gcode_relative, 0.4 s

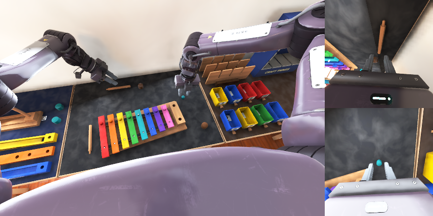R 504 -204 805, 0 0 -100, -10 -100 0, 33. L 638 152 836, 0 -54 -84, 100 0 0, 30. Base. Camera 122 -12 1368, 48 -9 -87, -19 -98 0

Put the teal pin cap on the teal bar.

T1 G91 G1 X-2.2 Y-0.6 Z-22.3 A0.0 B0.0 C0.0 S0.0
